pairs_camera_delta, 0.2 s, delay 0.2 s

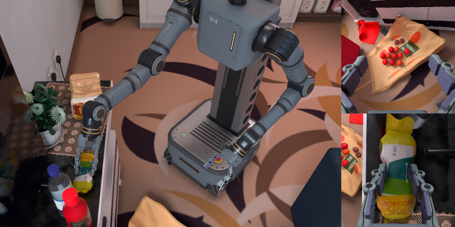R -318 210 1238, -19 96 21, -97 -15 -21, 42. L 170 261 1383, -68 72 13, -37 -50 79, 106. Camera 1682, 3 -68 -74

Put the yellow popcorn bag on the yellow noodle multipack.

R: position x=+16 y=-38 z=-42 rotation rx=-0.1 ry=+0.1 rz=-0.1 grip=-2 | L: position x=+0 y=+0 z=+0
